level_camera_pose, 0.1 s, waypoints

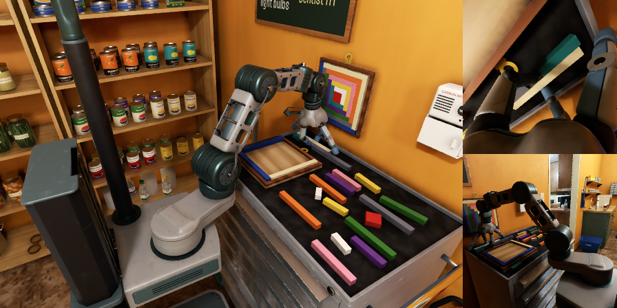R 320 586 1013, 16 98 10, 86 -19 48, 15, tips 0 -17 157, 118 0 143, 0 17 157, -120 0 142. Base. Camera 1567, -1 54 84, 100 2 0
R580647503516598510586481548015t500500500i500500500m500500500r500500500 B500500500

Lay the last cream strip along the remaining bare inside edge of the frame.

R579644503516598510586481548001i497500502m500498499r503500502
